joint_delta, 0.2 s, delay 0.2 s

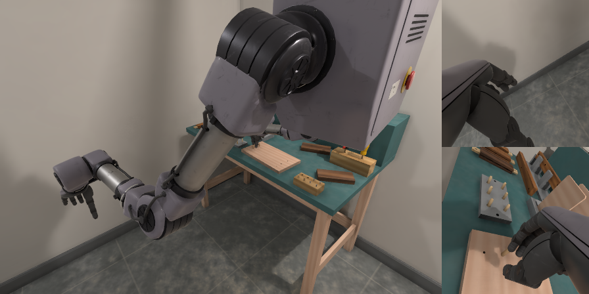R joints 19 13 57 -12 -44 41, 563 -456 56, 2 -1 -100, 81 -59 2, 20, tips 15 29 124, 22 63 124, 5 64 125, -11 40 66, -27 37 59. L joints 21 20 75 22 -60 -6, 593 424 148, 0 0 -100, -100 0 0, 96, tips 15 12 123, 26 -105 124, 5 -106 125, -16 -106 122, -40 -102 103. Torso joints 608. Base. Camera -154 489 669, 65 -60 -47, -70 -72 -4

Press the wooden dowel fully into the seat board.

R502495473491520508501t500500500i500502502m500500500r500500500l500500499 L498502503501499500500 B500500500
